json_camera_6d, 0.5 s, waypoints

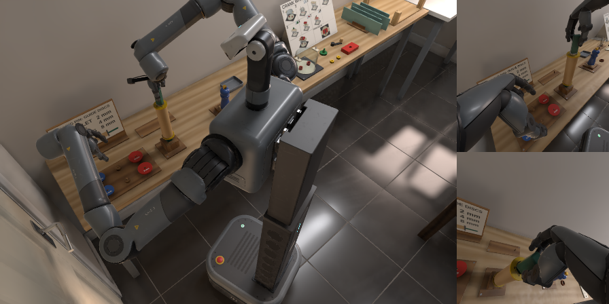R -281 -233 1259, 1 62 78, -25 -76 60, 44, tips 17 16 123, 26 77 125, 6 77 124, -13 40 66. L -442 -9 1132, 43 48 76, 36 68 -63, 46, tips 17 -3 123, 27 -89 125, 6 -44 75, -13 -40 66. Base. Camera 1974, -2 -62 -78
{"right": {"position": [-0.281, -0.233, 1.259], "rotation": [-0.968, 0.203, -0.149, -0.252, -0.756, 0.604], "gripper": 0.044, "thumb": [0.017, 0.016, 0.123], "index": [0.026, 0.077, 0.125], "middle": [0.006, 0.077, 0.124], "ring": [-0.013, 0.040, 0.066]}, "left": {"position": [-0.442, -0.009, 1.132], "rotation": [0.824, -0.553, -0.122, 0.364, 0.682, -0.635], "gripper": 0.046, "thumb": [0.017, -0.003, 0.123], "index": [0.027, -0.089, 0.125], "middle": [0.006, -0.044, 0.075], "ring": [-0.013, -0.040, 0.066]}, "base": [0.000, 0.000, 0.000]}

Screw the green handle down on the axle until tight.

{"right": {"position": [-0.283, -0.232, 1.258], "rotation": [-0.342, 0.741, -0.578, -0.940, -0.260, 0.223], "gripper": 0.036, "thumb": [0.017, 0.021, 0.123], "index": [0.026, 0.072, 0.125], "middle": [0.006, 0.073, 0.124], "ring": [-0.013, 0.040, 0.066]}, "left": {"position": [-0.442, -0.009, 1.133], "rotation": [0.824, -0.553, -0.121, 0.364, 0.681, -0.635], "gripper": 0.047, "thumb": [0.017, -0.003, 0.124], "index": [0.027, -0.089, 0.125], "middle": [0.006, -0.044, 0.075], "ring": [-0.013, -0.040, 0.066]}, "base": [0.000, 0.000, 0.000]}
